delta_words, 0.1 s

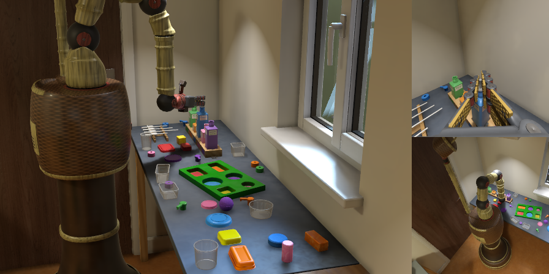R -27 645 2467, 50 20 84, 86 -4 -51, 6. Camera 1633, 0 32 95, 100 0 0

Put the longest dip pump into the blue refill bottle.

R left 2 down 4 near 1 tipleft 1 close 6
